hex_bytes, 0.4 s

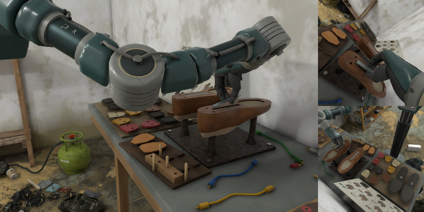R 197 227 746, 12 96 24, -54 -14 83, 9, tips 14 34 124, 23 59 125, 6 57 126, -10 42 58, -22 41 53. Base. Camera 1226, 0 32 95, 100 0 0

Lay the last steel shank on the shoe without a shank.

7FE80781E81C8097FAFFF800800800800800800800800800800800800800800800800800800
